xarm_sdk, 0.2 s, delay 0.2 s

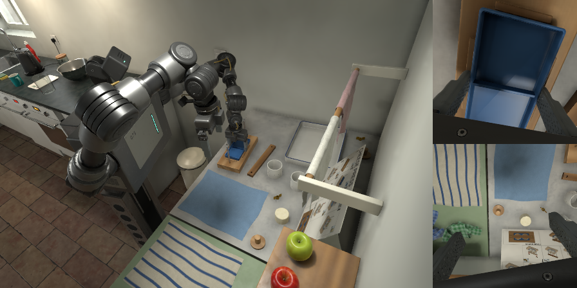R 451 -75 486, 0 0 -100, 0 100 0, 110. L 391 353 53, 0 0 -100, 98 -19 0, 83. Base. Camera 714 -653 1026, -30 69 -66, 95 28 -14
right.set_servo_cartesian([450.8, -75.2, 486.1, -180.0, 0.0, 179.9])
right.set_gripper_position(850)
left.set_servo_cartesian([391.2, 353.3, 52.9, -180.0, -0.1, 79.2])
left.set_gripper_position(639)
base.move(0.0, 0.0, 0.0)

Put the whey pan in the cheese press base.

right.set_servo_cartesian([451.0, -75.2, 486.1, -180.0, 0.0, 179.9])
left.set_servo_cartesian([391.4, 353.5, 50.7, -180.0, 0.0, 79.1])
left.set_gripper_position(747)
